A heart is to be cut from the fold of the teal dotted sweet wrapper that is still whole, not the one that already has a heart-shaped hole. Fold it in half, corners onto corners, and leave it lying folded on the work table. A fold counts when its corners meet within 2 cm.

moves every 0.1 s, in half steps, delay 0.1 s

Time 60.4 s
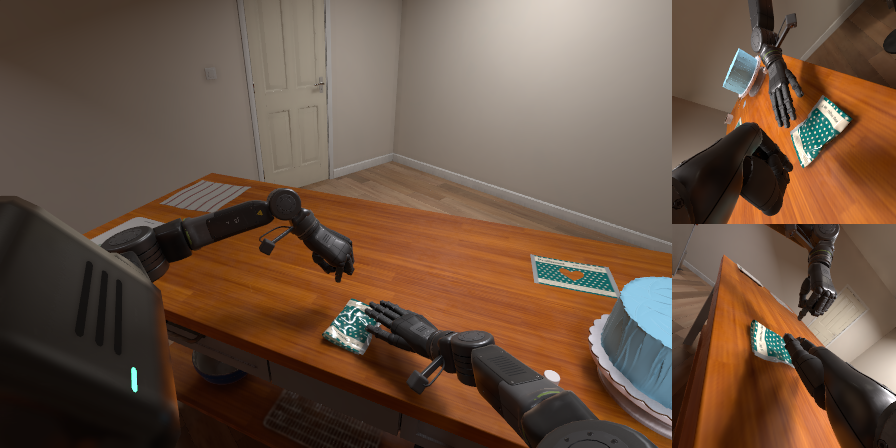C529 R527655385481592534450461577030t556604574i526643597m505654602r482645598l464614595e551585283 L496630422515595528414499551000t521456580i518452625m506457574r490460566l478462560e400596393

R558498428e534472456 L496458495509494514500
R556498430e533476450 L497478498
R554500433e531486453 L497492498500500503500
R543498447e523490460 L500496497
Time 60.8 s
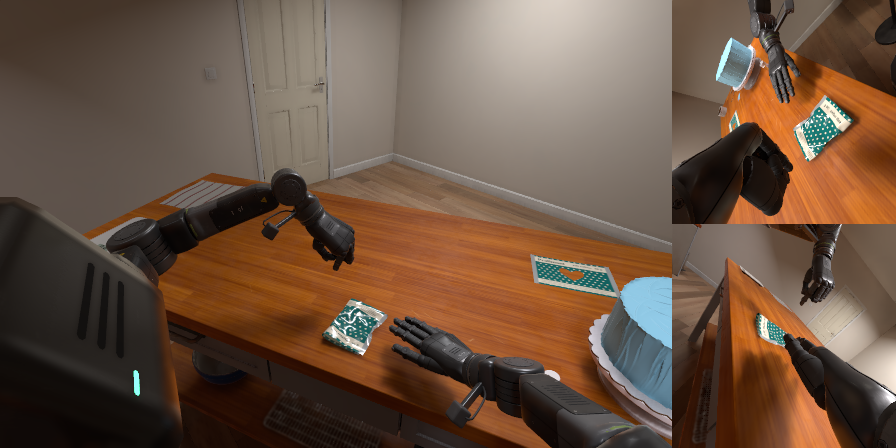C529 R539654371481592535450460577030t556604574i526643597m505654602r482645598l464614595e559580272 L495623421505594533413488548000t521456580i518452625m506457574r490460566l478462560e403593394

R528498463
R512500481
hold
hold
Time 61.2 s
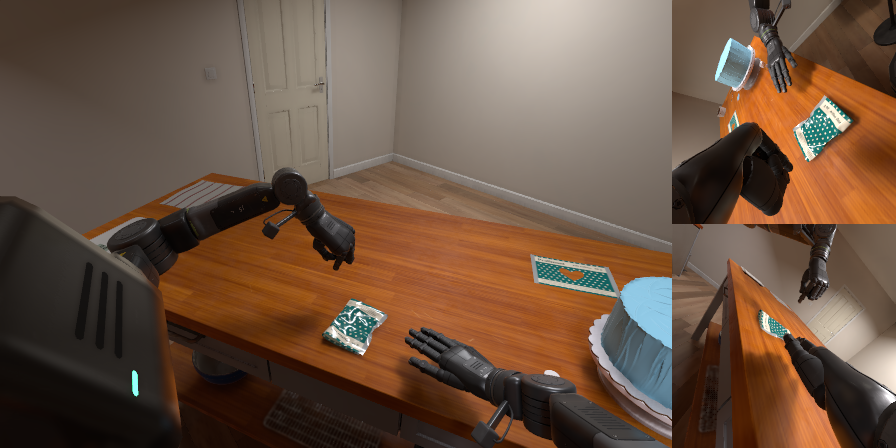C529 R545655365480592534450460577030t556604574i526643597m505654602r482645598l464614595e563579266 L495623421505594533413488548000t521456580i518452625m506457574r490460566l478462560e404593394

L500498497
hold
hold
R499486492 L496490499
R497474488 L492482501
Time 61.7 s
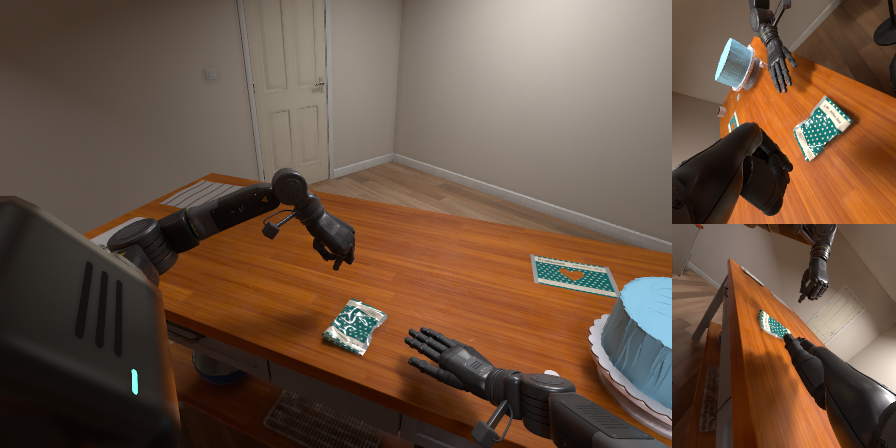C529 R544655365480592534450461577030t556604574i526643597m505654602r482645598l464614595e563579266 L495623421505594532413488548000t521456580i518452625m506457574r490460566l478462560e404593394

R497452480 L486470505
R495438474 L485464506
R495426471 L482460507
R493430472 L484464505
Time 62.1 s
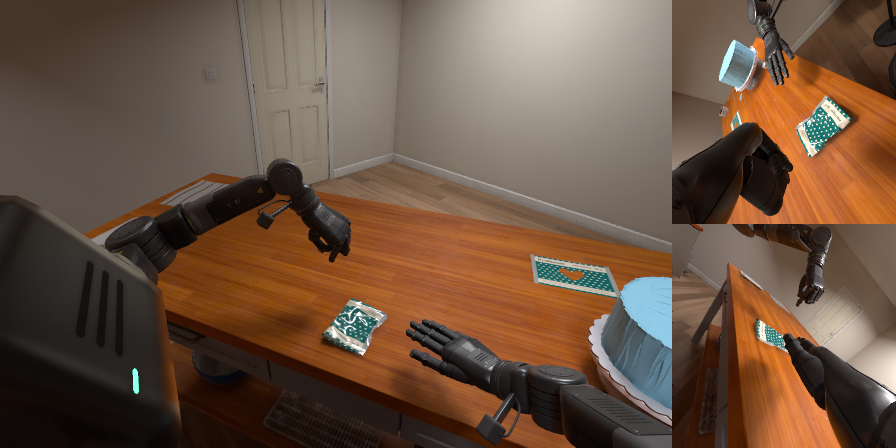C529 R544644361481592534450461577030t556604574i526643597m505654602r482645598l464614595e563572262 L493617423505594532413488548000t521456580i518452625m506457574r490460566l478462560e403592394

R495442476 L485468506
R498462483 L489476504
R499480492 L496486502
R498492496 L500494497
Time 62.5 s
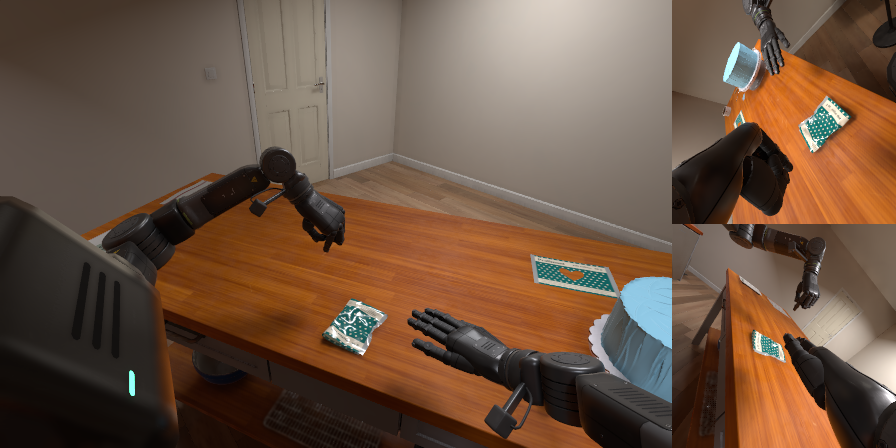C529 R543634357481592534450461577030t556604574i526643597m505654602r482645598l464614595e563563256 L490612425505594532413488548000t521456580i518452625m506457574r490460566l478462560e403591394

hold
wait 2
Lt500499502i499497501m500500501
Lt499502518i498482504m500499512r500501505l500500501
Lt497519538i500462504m499488533r499499524l501503514
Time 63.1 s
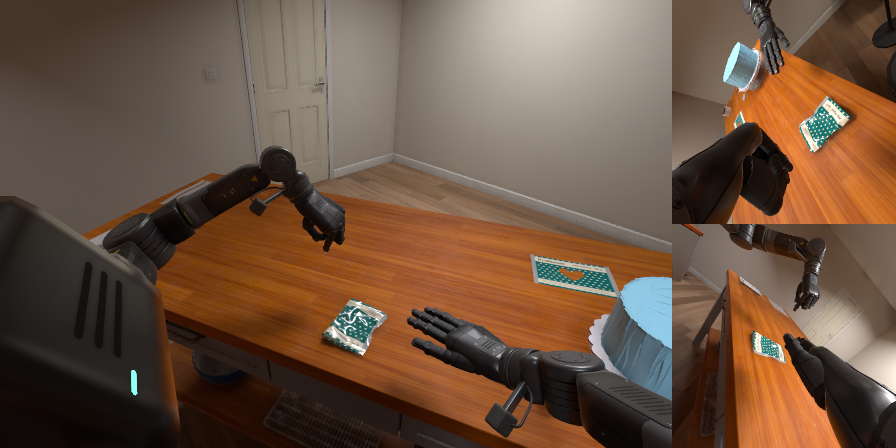C529 R543634357480592534450461577030t556604574i526643597m505654602r482645598l464614595e563562256 L490612424505594532413488548000t521456581i518452625m506457574r490460566l478462560e403590394

Lt496542540i501453500m498459547r498473550l499489539
Lt496552524i504461496m498446538r497445550l494457547
Lt498537507i502477495m499456517r498436528l493435527
Lt499519499i503490497m500475502l496446504
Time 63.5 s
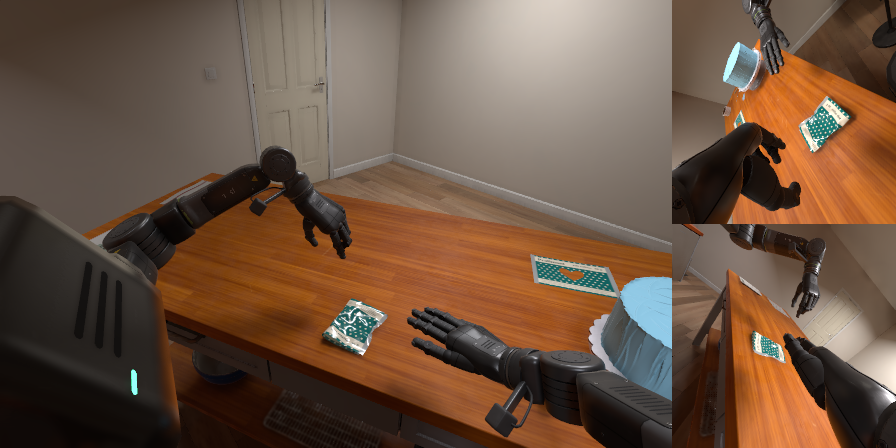C529 R543634357480592534450461577030t556604574i526643597m505654602r482645598l464614595e563562256 L490612425505594532413488548046t517482622i517410628m505434618r489450606l477461588e403590394

Lt499507498m500487499r500481498l500477495
Ll501493497
Ll500496498
hold
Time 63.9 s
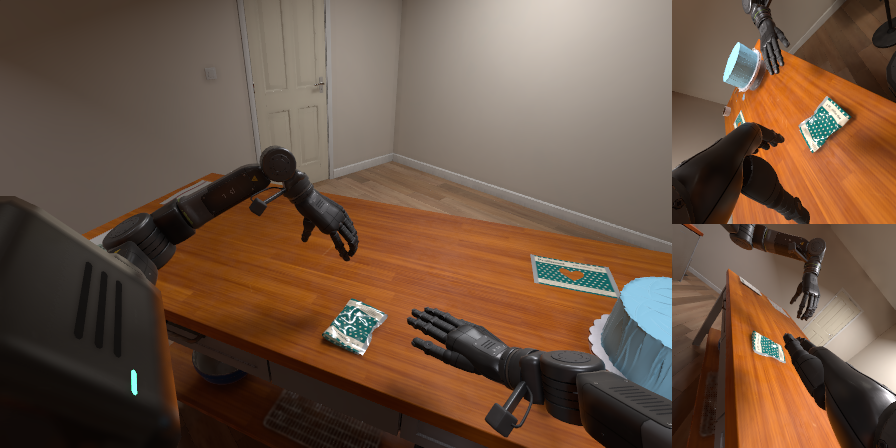C529 R543634357480592534450461577030t556604574i526643597m505654602r482645598l464614595e563562256 L490612424505594532413488548096t515512623i520398625m504396625r487394622l473400605e403590394

Lt502501500
Lt500501500
hold
hold
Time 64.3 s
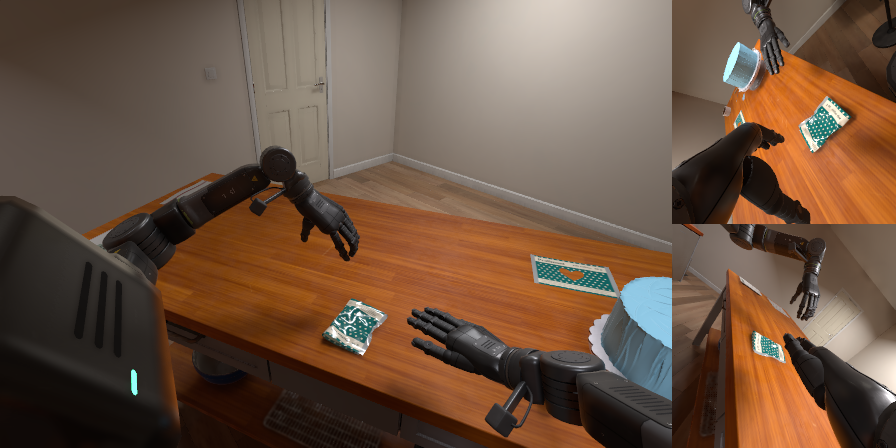C529 R543634357480592534450461577030t556604574i526643597m505654602r482645598l464614595e563562256 L490612424505594532413488548096t516512623i521398625m504394625r487393622l472396602e403590394

hold
hold
hold
hold
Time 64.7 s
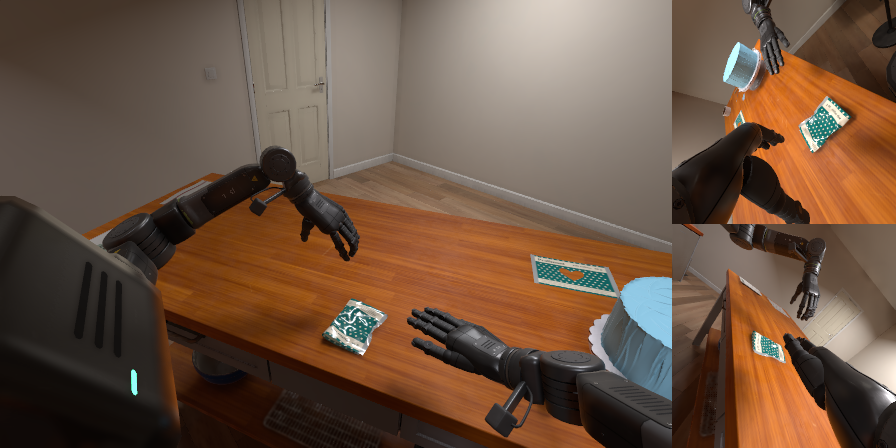C529 R543634357480592534450461577030t556604574i526643597m505654602r482645598l464614595e563562256 L490612424505594532413488548096t515512623i521398625m504394625r487393622l472396602e403590394

hold
hold
hold
hold
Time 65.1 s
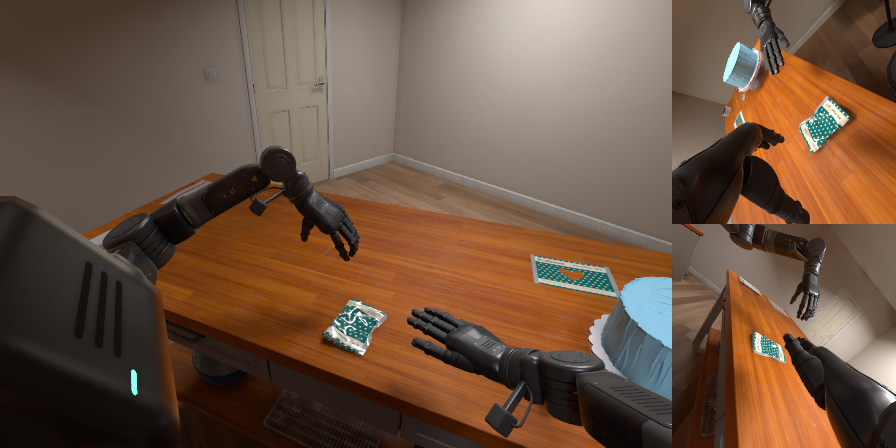C529 R543634357480592534450461577030t556604574i526643597m505654602r482645598l464614595e563562256 L490612425505594532413488548096t515512623i521398625m504394625r487393622l472396602e403590394

done
